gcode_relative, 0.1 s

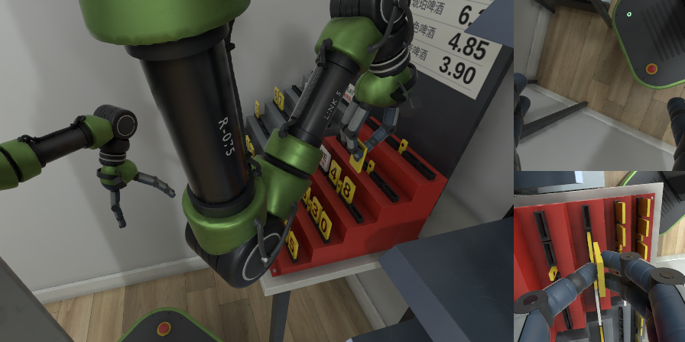R 404 -302 252, -8 7 -99, -75 66 10, 0, tips 0 -8 145, 12 9 146, -12 8 146. L 241 164 -27, 14 -44 -89, -83 43 -35, 126, tips 0 75 145, 12 -74 147, -12 -74 147. Base. Camera -69 -391 549, 65 43 -62, 55 -83 1

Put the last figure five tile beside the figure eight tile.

T1 G91 G1 X-2.6 Y-5.3 Z-15.9
T2 G91 G1 X-0.1 Y-0.3 Z0.1
